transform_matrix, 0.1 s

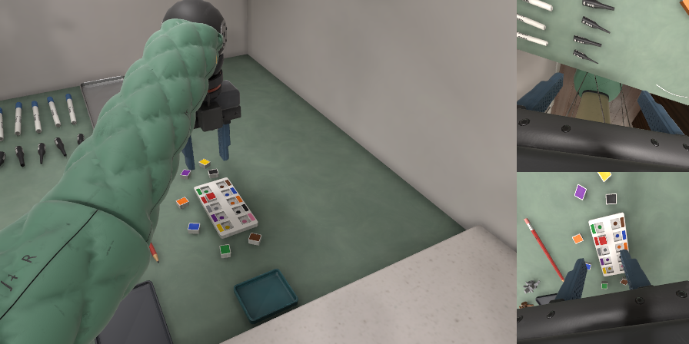R 753 -241 984, 0 0 -100, 99 -11 0, 50. L 442 51 1055, 0 0 -100, 0 -100 0, 110. Camera 532 -742 1376, 43 66 -62, 84 -54 0
right matrix: 0.111 0.994 -0.001 0.753 0.994 -0.111 -0.002 -0.241 -0.002 -0.001 -1.000 0.984; gripper: 0.050
left matrix: 1.000 0.000 -0.002 0.442 0.000 -1.000 0.001 0.051 -0.002 -0.001 -1.000 1.055; gripper: 0.110

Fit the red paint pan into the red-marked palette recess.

done
